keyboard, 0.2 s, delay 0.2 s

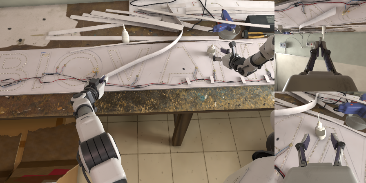R 383 1007 806, -41 44 79, 88 -2 47, 66. L -200 872 570, 25 50 83, -96 0 29, 5. Camera 1067, -5 87 50, 100 5 0

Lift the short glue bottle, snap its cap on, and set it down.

R> a6 f6 w12 l1 L> x5
